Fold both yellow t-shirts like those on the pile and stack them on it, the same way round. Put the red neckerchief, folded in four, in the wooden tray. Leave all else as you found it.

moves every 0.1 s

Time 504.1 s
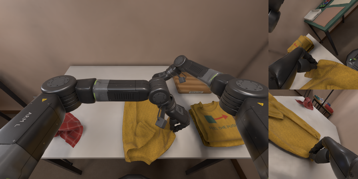C546 R538631373494600500400494503000t516541625i522553626m505549625r488547622l473549609e586567304 L546618304497600498402497518000t514459626i522449626m507447627r487453622l472451609e447567309 E500542

R496497499500500501500 L486495498500497495500
R495496499500500501500 L482494498500497494500
R494497499500500502500 L479494498500496493500
R494497499500500503500 L478495498500495492500
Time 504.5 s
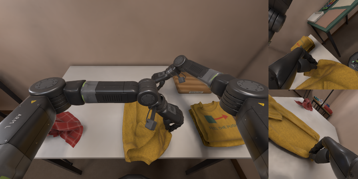C546 R536630373492600500400492503000t516541625i522553626m505549625r488547622l473549609e586567304 L540616304505600499401505514000t514460626i522449626m507447627r487453622l472451609e437569308 E500542

R493497499500499503500 L478496498500495492500
R493497498 L478498498499495491500
R493498498500500502500 L478500497499495491500
R494499498500500502500 L478501497499495490500
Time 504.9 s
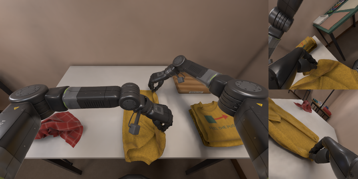C546 R534630373489599500401489503000t516541625i522553626m505549625r488547622l473549609e586568304 L532615303517598498402517507000t514460626i522449626m507447627r487453622l472451609e422573303 E500542

R494500499500500503500 L479502498500495490500e466511484
R494500499e498500501 L479504498500495490500e467510481
R494500499501500502500e497499501 L480505498500495490500
R494498499501500502500 L481505498500495490500
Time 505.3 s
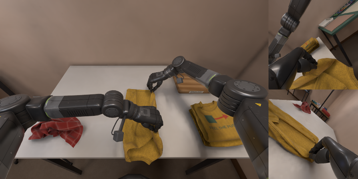C547 R532630373486599500401486503000t516541625i522553626m505549625r488547622l473549609e585568304 L525616302529596500404529501000t514459626i522449626m507447627r487453622l472451609e409578296 E500542

R494501498500500503500 L481507497500494490500
R494502499500500503500 L481509497500494490500
R494502499500500503500 L482511497501494490500
R494502499500500503500 L483513497501494490500
